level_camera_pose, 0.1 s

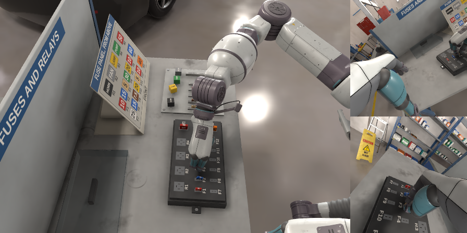R 92 838 478, -3 100 -9, -29 -10 -95, 0, tips 22 48 153, 25 68 155, 9 56 79. L 244 617 154, 0 100 0, 100 0 -4, 119, tips 22 14 152, 30 -130 154, 6 -130 154. Camera 905, 1 77 63, 100 -1 0
R523710370497600491471490405000t500500500i500500500m500500500 L561654289500600500600500496119t500500500i500500500m500500500

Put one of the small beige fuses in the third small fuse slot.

Rt502508498i501492497
